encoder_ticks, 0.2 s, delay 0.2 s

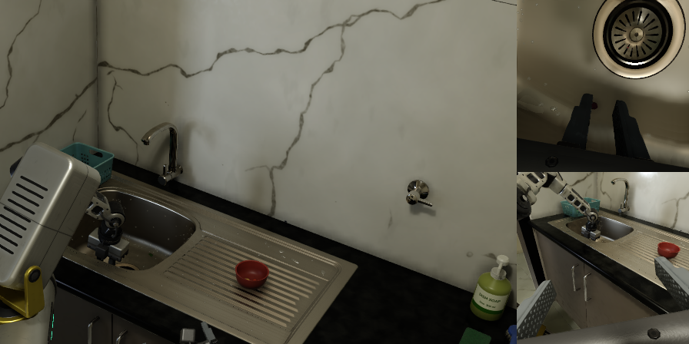R joints 42 29 -8 121 -68 83 -40, 348 -67 1080, -8 97 -22, 96 14 26, 110. L joints 23 105 -67 91 -81 52 47, 209 619 731, -11 10 -99, 85 -51 -15, 24. Torso joints 315. Camera 223 -1062 2021, 21 85 -48, 98 -19 10
2521,2382,1954,3423,1270,2989,1597,110,2307,3248,1280,3088,1121,2642,2586,24,315

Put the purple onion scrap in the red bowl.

2521,2382,1954,3423,1270,2989,1597,110,2325,3232,1236,3036,1246,2678,2300,24,315
